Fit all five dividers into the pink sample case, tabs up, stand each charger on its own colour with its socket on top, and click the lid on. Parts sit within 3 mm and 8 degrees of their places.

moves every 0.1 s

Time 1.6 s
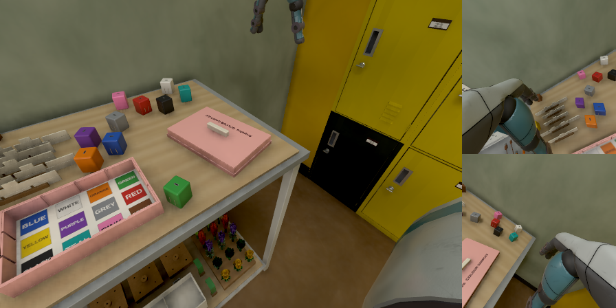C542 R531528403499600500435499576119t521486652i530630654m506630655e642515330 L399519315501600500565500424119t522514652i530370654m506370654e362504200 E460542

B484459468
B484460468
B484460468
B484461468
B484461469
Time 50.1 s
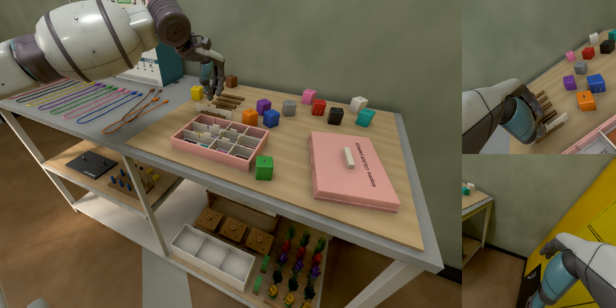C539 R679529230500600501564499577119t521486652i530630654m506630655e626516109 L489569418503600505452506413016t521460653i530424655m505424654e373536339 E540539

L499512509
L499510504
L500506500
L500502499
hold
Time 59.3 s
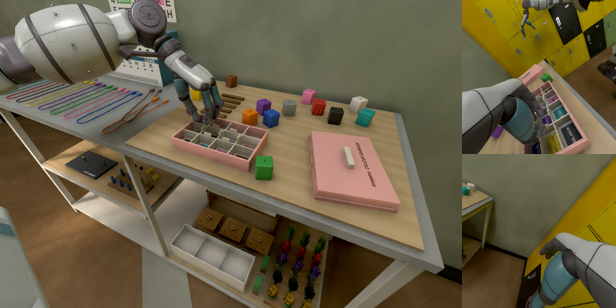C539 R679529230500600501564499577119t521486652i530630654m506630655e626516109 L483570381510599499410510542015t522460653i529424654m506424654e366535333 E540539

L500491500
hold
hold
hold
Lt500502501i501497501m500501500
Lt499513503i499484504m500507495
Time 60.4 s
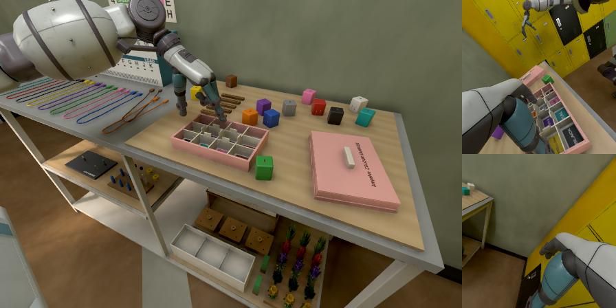C539 R679529230500600501564499577119t521486652i530630654m506630655e626516109 L483567381510600499410510542078t522508653i523373654m508445598e366535334 E540539

Lm500500495
Lm500499496
hold
hold
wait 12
L504495502t500492502i499510502
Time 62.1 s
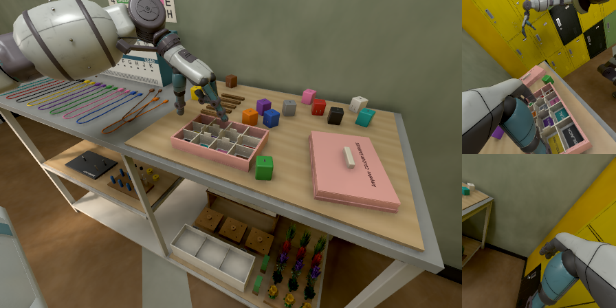C539 R679529230500600501564499577119t521486652i530630654m506630655e626516109 L483567381510600499410510542085t521514652i522371653m508445593e366535334 E540539

L510490504t500488502i499514502
L519488508500499500500t500487501i500514501
L528490512500498501500t500489500i500511500
L539491517500498501500t500491500i500510500
L547492520500497501500t500491500i500510500e543508532
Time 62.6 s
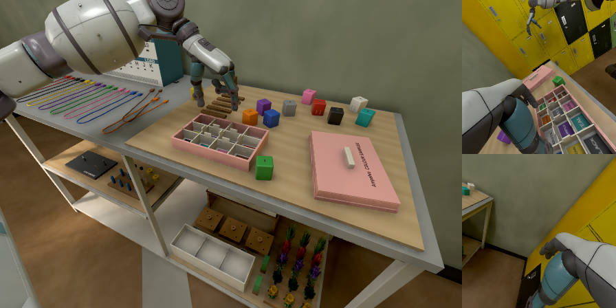C539 R679529230500600501564499577119t521486652i530630654m506630655e626515109 L497562387509600498409509540055t521495654i521393655m508446593e377539343 E540539

L552494522500496501500t500490500i500510500e546506531
L554494522501496501500t500491500i500510500e548504529
L554496522501496501500t500491500i500505500
L554497523501496500500t500491500i500505500
L554499523501497500500t500500499
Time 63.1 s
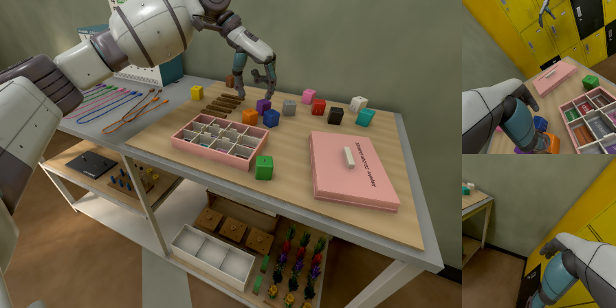C539 R679529230500600500564499577119t521486652i530630654m506630655e626515109 L524559399507600498406508533035t521481654i521404655m508446593e403542358 E540539

L554499523501497501500t500495499i501511499m500500497e553499519
L555500523501496501500t500499500i500501500m501500500e555496517
L555500523501496501500t500499500i499500500m500500501e554496513
L554502523501496500500t500498500i499496500e555497511
L554503523501496500500t500498500e555496508
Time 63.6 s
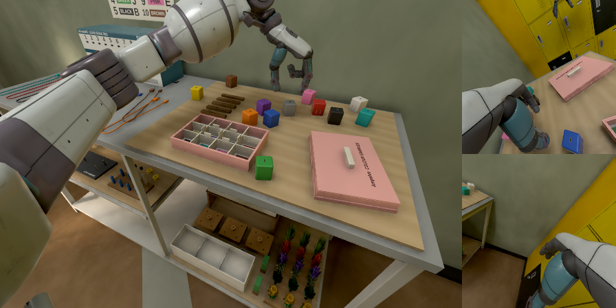C539 R679529230500600500564499577119t521486652i530630654m506630655e626515109 L552560411505600497404506528032t521479653i522407654m509446593e432541366 E540539

L554504523502496500500i500499500e557494506
L554504522502496501500e560493503
L551507522502496501500e558492500
L547509520
L536511516502498500500
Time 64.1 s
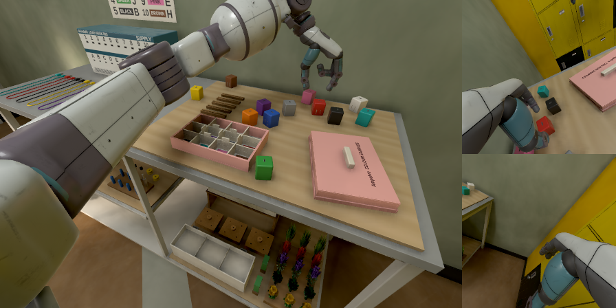C539 R679529230500600500564499577119t521486652i530630654m506630655e625515109 L577563421504600498403504523032t521478653i522406655m508446593e462537367 E540539

L524513511
L511512507
L503510503
L499505501
L499502500
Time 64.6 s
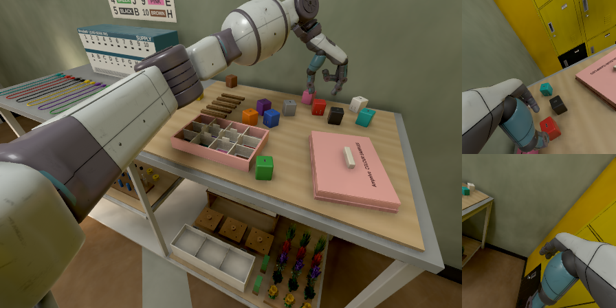C539 R679529230500600501564499577119t521486652i530630654m506630655e626516109 L582568423504600499402504522032t521478653i522406655m508446593e470539366 E540539

hold
hold
L500505500500499500500
L499509499
L499514499500499500500
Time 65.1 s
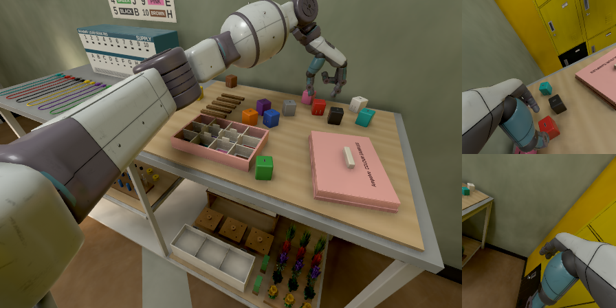C539 R679529230500600501564499577119t521486652i530630654m506630655e626516109 L582570423504600500402504521032t521478653i522406655m508446593e469540366 E540539

L500516500t500499500i500501500
L500516500t500495500i500505500
L500512500
L500508500t500496500i500505500
L500504501t500496500i501505500
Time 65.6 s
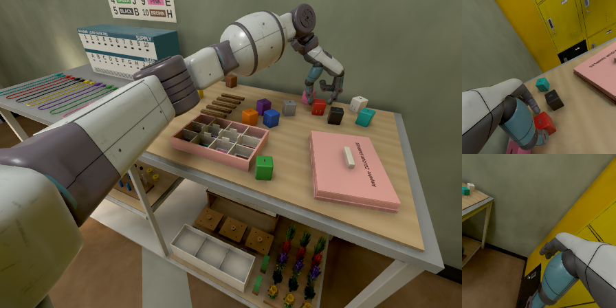C539 R679529230500600501564499577119t521486652i530630654m506630655e626516109 L582576423504600500402504521024t521473653i522411655m508446593e468544366 E540539

Li501505500
L500500500t500496500i501504500
Lt500501500i499500500
Lt500496499i500504499m500500499
L500499500t501491498i501509498m500501496
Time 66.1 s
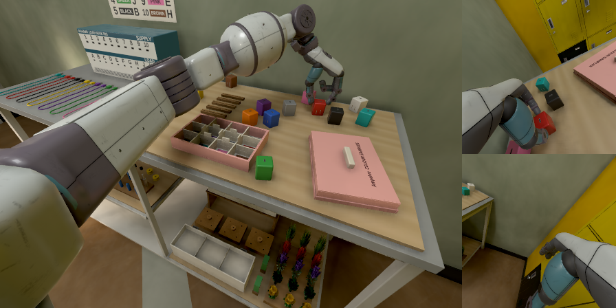C539 R679529230500600501564499577119t521486652i530630654m506630655e626516109 L582577423504600500402504521020t522471653i522415655m508446592e468544366 E540539

L499494500t501489498i502511498e499493501
L499487499500499500500m500500496
L494479496500496500500t500489498i501511498m500500496
L489475490500492500500t501488498m500500496
L481473484500486500500m500500496
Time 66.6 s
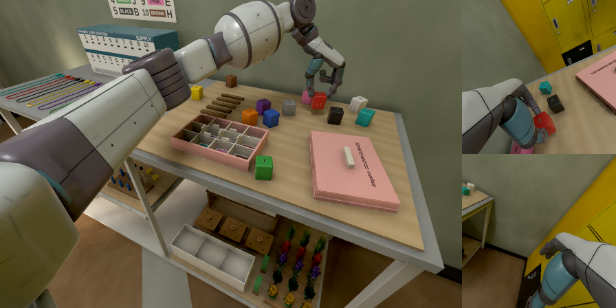C539 R679529230500600501564499577119t521486652i530630654m506630655e625516109 L579568421504600500401504513019t521470653i523416655m509446585e463540367 E540539

L474476478499483500500m500500496
L469481474499481499500e442493501
L468485472500481499500t501489498m500500496
L467488471500481500500
L467490471499481500500
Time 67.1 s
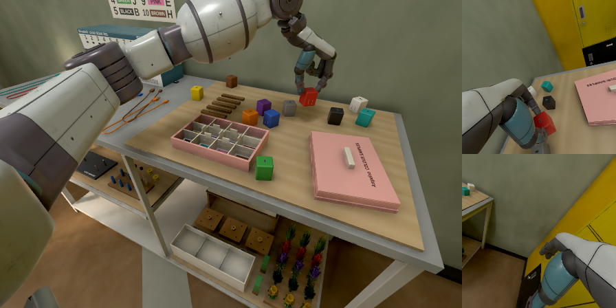C539 R679529230500600501564499577119t521486652i530630654m506630655e626516109 L563559407504600502402504479019t521470653i523415655m509446580e435537367 E540539

L467492472499481500500m500498499
L466494472499481500500e457492491
L466495471499481500500e460491490
L466495471499481500500
L466497471499482500500
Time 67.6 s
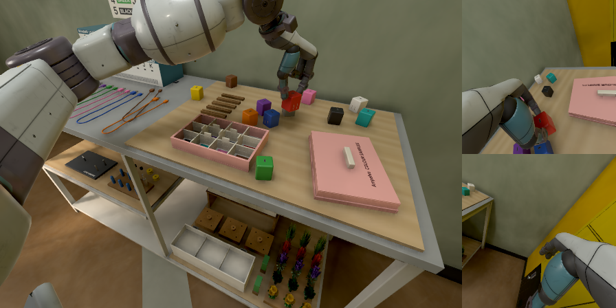C539 R679529230500600501564499577119t521486652i530630654m506630655e626516109 L546556392504600502415505447020t521470653i523415655m509444579e413534362 E540539

L466498471499481501500
L466500471499481501500
L467500471500481501500e474493489
L467502471500481501500e478495490
L467503471499481501500e479495490
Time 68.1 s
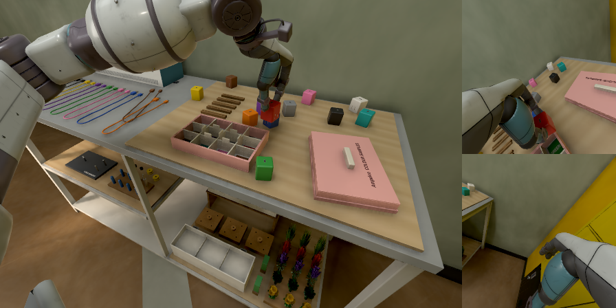C539 R679529230500600501564499577119t521486652i530630654m506630655e626516109 L528557377503600503438505422020t521470653i523415655m509444579e398532356 E540539

L467506472499482501500e483499491
L470506475499483501500
L476512480499488502500
L485512487499493502500
L492512494
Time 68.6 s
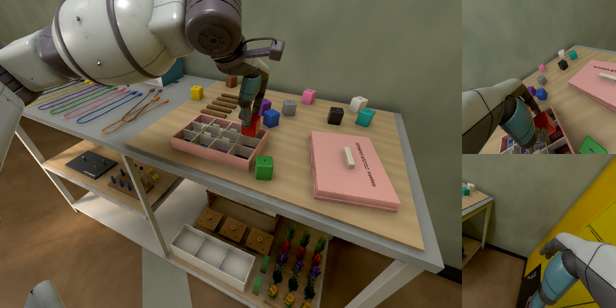C539 R679529230500600501564499577119t521486652i530630654m506630655e626516109 L516562367502600503456504410020t521470653i523415655m509444579e390533352 E540539

L498509498
L500506500
L501503500
hold
L500500500
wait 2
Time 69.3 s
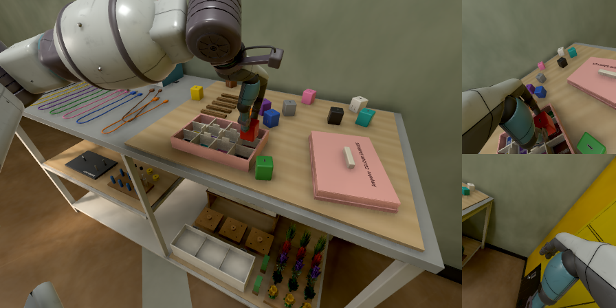C539 R679529230500600501564499577119t521486652i530630654m506630655e626516109 L515564367501600503456503410020t521470653i523415655m509444579e389534351 E540539

L500503500500500499500
L500508500
L499515500
L499520500
L500522500
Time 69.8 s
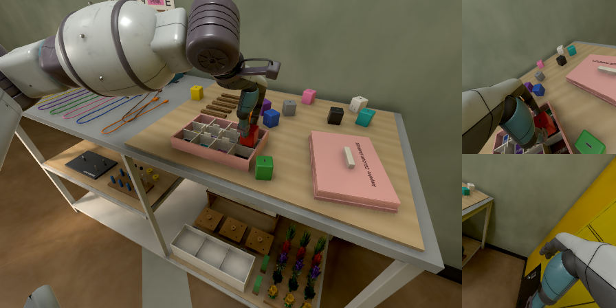C539 R679529230500600501564499577119t521486652i530630654m506630655e626516109 L515569367502600503456503410020t521470653i523415655m509444579e388535351 E540539

L500520500t501492498i501508498
L500513500t500497500i500503500
L500507500t500501500i500499500
hold
L500500500501500500500t500501500i500499500
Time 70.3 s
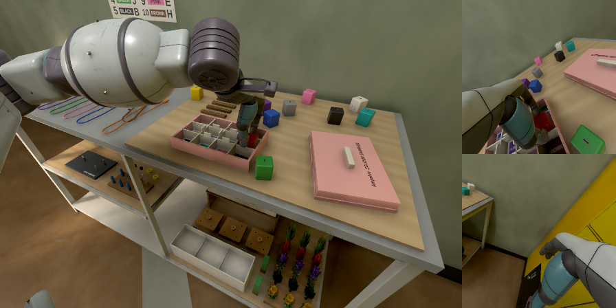C539 R679529230500600501564499577119t521486652i530630654m506630655e626516109 L515575367502600503456503410022t521471653i522414655m509444579e387537350 E540539

Li500499500
Lt500502500i499498500
Li500498500
L500494500i500499500
L500488500i500499500m500501505e501494501
L501480502t500503500i499496500m500500507e502493502
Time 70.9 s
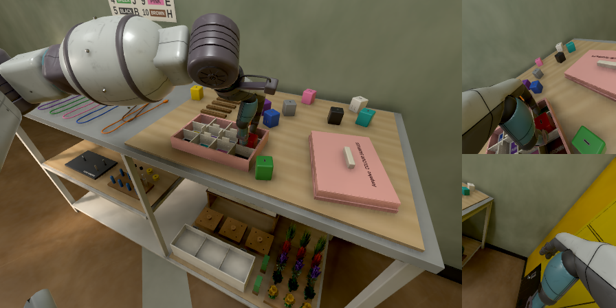C539 R679529230500600501564499577119t521486652i530630654m506630655e626515109 L515573367502600504456504410025t521473653i522412655m509444580e387536350 E540539

L504477506500499500500t500504500i499495500m500500507e506492504
L513476517500496500500m500500507
L521481528499493500500m500501506
L528487537499490500500m500500503
L531490543500489500500m500500502
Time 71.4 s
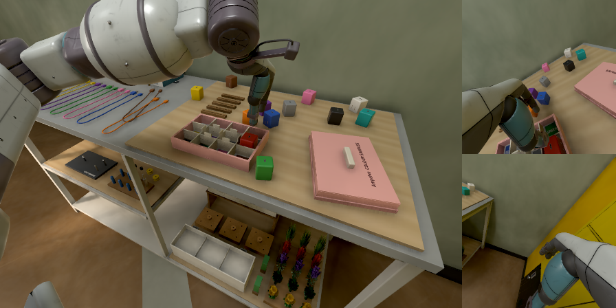C539 R679529230500600501564499577119t521486652i530630654m506630655e626516109 L523563377502600502464503407031t521477653i521406655m509445591e398534356 E540539

L532493544501489500500m500500502e544497518
L532495544501489500500e544496516
L532497544501489500500e545496514
L533499545501489500500e544497512
L533503545502489500500e546499511
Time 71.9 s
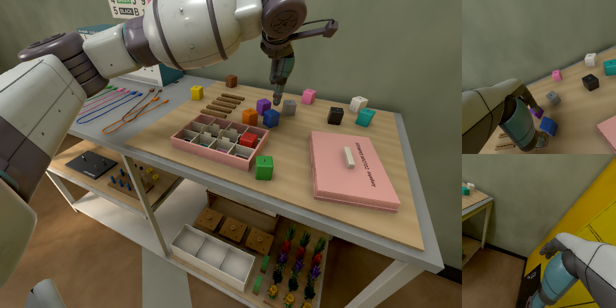C539 R679529230500600501564499577119t521486652i530630654m506630655e626515109 L539560400501600502483502401031t521477653i521406655m509445593e421532364 E540539

L532505544502489500500e545500509
L530507542502490500500e544501507
L527507537502491500500e537500504
L519512527502494500500e529503503
L512513518502496500500e515504501
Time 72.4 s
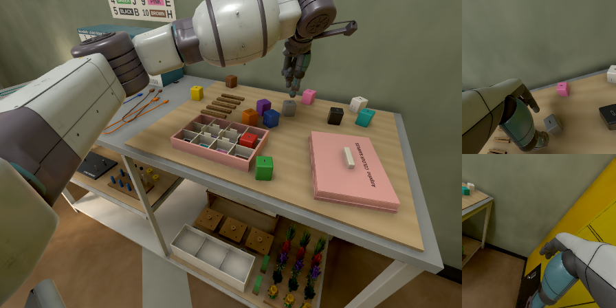C539 R679529230500600501564499577119t521486652i530630654m506630655e625516109 L553564419500600502499502400031t521477653i521406655m509445593e441532367 E540539

L506513509
L502509503
L500506500
hold
hold
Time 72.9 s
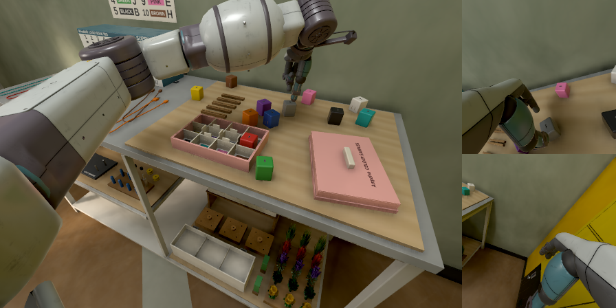C539 R679529230500600501564499577119t521486652i530630654m506630655e626516109 L555568422500600504501504400031t521477653i521406655m509445593e443534368 E540539

hold
L500504500
L500508500
L500514500499500499500
L500516500t501498500i501503500
L500516500500500500500t501495500i501507500
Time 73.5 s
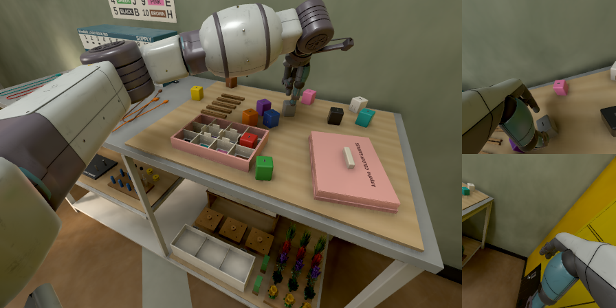C539 R679529230500600501564499577119t521486652i530630654m506630655e626516109 L555573421501600503501503400030t521477653i522407655m509445593e443537368 E540539

L500512500
L500508499t500495500i500506500
L500504500t500496500i501506500
Lt500496500i501506500
Lt500499499i500503499
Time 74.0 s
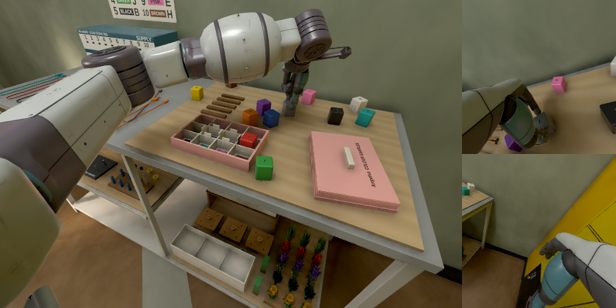C539 R679529230500600501564499577119t521486652i530630654m506630655e626516109 L555577422500600503501503400021t522472654i523415655m509445593e442538368 E540539

Lt500494499i500507498m500500498
Lt500489498i501511497m500501496
L500499500t501488498i502511498
L499494500t501488498i502512498m500500496
L499487499m500500496
